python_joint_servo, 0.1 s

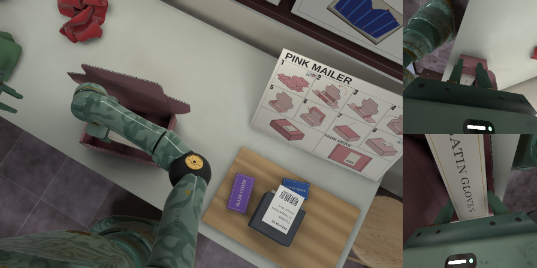R joints 65 7 -81 78 97 -109 22, 444 8 118, 0 0 -100, -99 14 0, 73. L joints 88 59 -97 100 125 -81 -35, 445 254 210, -4 -33 -94, 99 -10 0, 31. Torso joints 451. Base. Camera 214 -305 1135, 24 5 -97, 17 -99 -1
right.servo_j([1.137, 0.125, -1.405, 1.370, 1.700, -1.906, 0.385])
right.gripper.move(0.073)
left.servo_j([1.533, 1.021, -1.696, 1.754, 2.187, -1.410, -0.614])
left.gripper.move(0.031)
torso.move(0.451)
base.move(0.000, 0.000, 0.000)

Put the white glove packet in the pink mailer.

right.servo_j([1.133, 0.094, -1.396, 1.321, 1.673, -1.885, 0.321])
right.gripper.move(0.064)
left.servo_j([1.534, 1.021, -1.696, 1.756, 2.187, -1.409, -0.611])
